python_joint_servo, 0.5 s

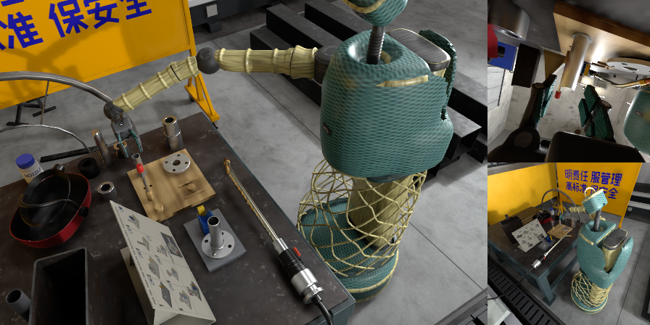R joints 88 40 61 42 5 -94 68, 910 -366 131, -13 96 -26, -99 -13 0, 53. Torso joints 606. Base. Camera 852 953 1226, -22 -67 -71, -93 37 -6
arm.servo_j([1.545, 0.706, 1.065, 0.732, 0.088, -1.637, 1.181])
arm.gripper.move(0.053)
torso.move(0.606)
base.move(0.000, 0.000, 0.000)

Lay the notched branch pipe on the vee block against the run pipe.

arm.servo_j([1.505, 0.683, 1.059, 0.745, 0.104, -1.604, 1.144])
